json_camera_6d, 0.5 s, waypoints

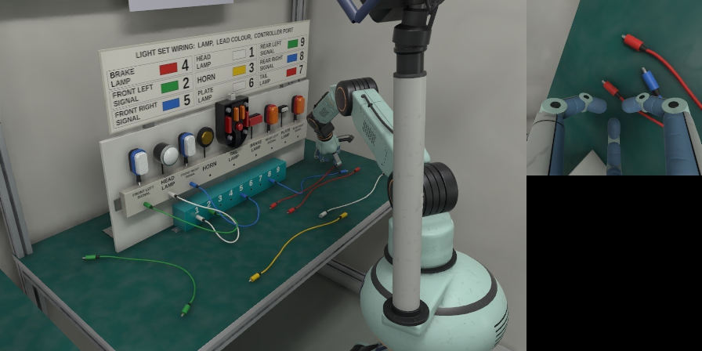R 283 -61 1803, 31 59 74, -55 75 -37, 25, tips 0 -20 132, 18 10 133, -18 10 133. Base. Camera 774, 2 -90 -44
{"arm": {"position": [0.283, -0.061, 1.803], "rotation": [0.775, 0.295, -0.559, -0.551, 0.748, -0.370], "gripper": 0.025, "thumb": [0.000, -0.020, 0.132], "index": [0.018, 0.010, 0.133], "middle": [-0.018, 0.010, 0.133]}, "base": [0.000, 0.000, 0.000]}

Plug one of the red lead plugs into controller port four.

{"arm": {"position": [0.219, -0.043, 1.680], "rotation": [0.487, 0.443, -0.752, -0.864, 0.372, -0.340], "gripper": 0.026, "thumb": [0.000, -0.020, 0.132], "index": [0.018, 0.010, 0.133], "middle": [-0.019, 0.010, 0.133]}, "base": [0.000, 0.000, 0.000]}
